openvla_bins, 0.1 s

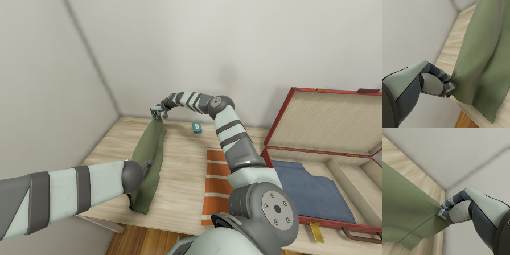R -219 -60 781, -24 65 72, -90 -43 9, 0, tips 15 32 104, 18 46 107, 3 43 107, -11 39 102. L -252 212 487, -1 73 69, 86 36 -37, 1, tips 15 -31 104, 18 -46 107, 5 -43 105, -11 -39 103. Base. Head -43 43. Camera 652, 0 -73 -69

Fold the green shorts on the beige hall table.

129 128 128 128 128 128 0 128 128 128 128 128 128 128 128 128 128 128 128 129 128 128 128 128 128 0 128 128 128 128 128 128 128 128 128 128 128 128 132 132 128 128 128
